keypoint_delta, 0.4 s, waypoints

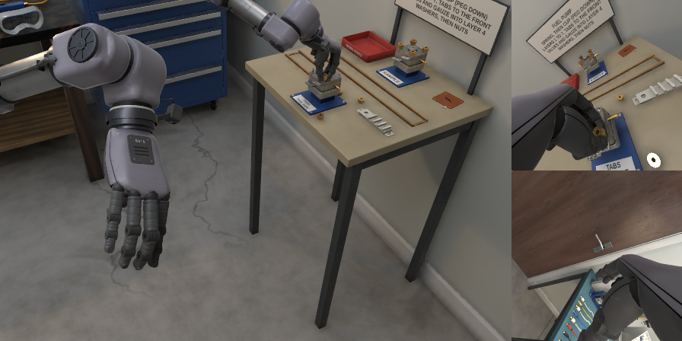R -158 506 438, -36 87 -35, 56 -10 -82, 96, tips 15 -12 123, 26 105 124, 5 106 125, -16 106 122, -40 102 103. L 211 691 1189, 0 100 0, -75 0 -67, 11, tips 15 -33 124, 21 -59 125, 5 -60 124, -12 -43 56, -28 -40 51. Base. Camera 797, 2 66 75, 100 -3 0

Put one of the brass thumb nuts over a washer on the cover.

R500500500t500500500 L499501501503501521496501475t502484495i499508497m500506498r500500500l500501501 B500500500
